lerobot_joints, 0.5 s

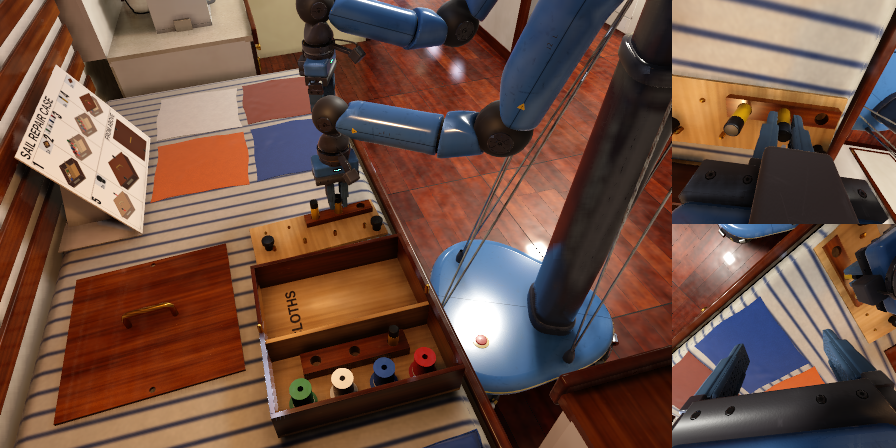R joints -26 26 86 0 -112 26, 532 3 937, 0 0 -100, 0 100 0, 94. L joints -8 7 86 0 -92 -56, 477 159 784, 1 0 -100, -90 -43 -1, 18. Torso joints 721. Base. Camera 271 922 1484, 19 -69 -70, -98 -21 -7
{"right_j1.pos": -25.9, "right_j2.pos": 26.2, "right_j3.pos": 85.7, "right_j4.pos": 0.0, "right_j5.pos": -111.9, "right_j6.pos": 25.9, "right_grip.pos": 100, "left_j1.pos": -8.3, "left_j2.pos": 7.0, "left_j3.pos": 85.7, "left_j4.pos": -0.3, "left_j5.pos": -92.5, "left_j6.pos": -56.4, "left_grip.pos": 19, "t1.pos": 720.9, "forward.pos": 0.0, "left.pos": 0.0, "turn_left.pos": 0.0}

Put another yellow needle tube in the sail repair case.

{"right_j1.pos": -25.9, "right_j2.pos": 26.2, "right_j3.pos": 85.7, "right_j4.pos": 0.0, "right_j5.pos": -111.9, "right_j6.pos": 25.9, "right_grip.pos": 100, "left_j1.pos": -8.3, "left_j2.pos": 7.0, "left_j3.pos": 85.8, "left_j4.pos": -0.3, "left_j5.pos": -92.5, "left_j6.pos": -56.4, "left_grip.pos": 14, "t1.pos": 720.9, "forward.pos": 0.1, "left.pos": 0.0, "turn_left.pos": 0.0}
